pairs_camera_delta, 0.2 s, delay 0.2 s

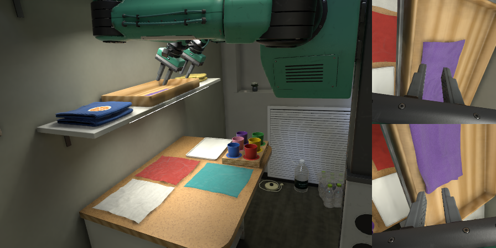R -6 -244 1205, -40 76 51, -78 -57 24, 25. L -102 -186 1050, -40 76 51, -79 -57 24, 25. Base. Camera 601, -10 -95 -30

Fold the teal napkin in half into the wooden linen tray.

R: position x=+4 y=+0 z=-3 rotation rx=-0.4 ry=+0.2 rz=-0.5 grip=+3 | L: position x=+4 y=+0 z=-3 rotation rx=+0.0 ry=+0.1 rz=-0.4 grip=+3 | base forward=+0 left=+0 turn_left=+0.0
